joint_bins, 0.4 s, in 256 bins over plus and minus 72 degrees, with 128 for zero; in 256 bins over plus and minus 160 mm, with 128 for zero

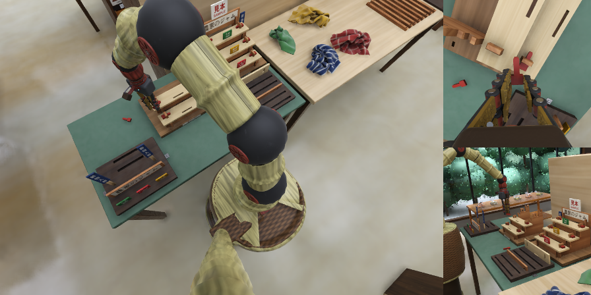R joints -13 19 32 82 0 47 74, 622 139 159, -1 -1 -100, -87 -49 1, 21. Torso joints 248. Base. Camera 24 162 911, 29 -21 -93, -57 -82 0

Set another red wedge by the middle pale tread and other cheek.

126 142 123 113 128 135 171 17 128 128 128 128
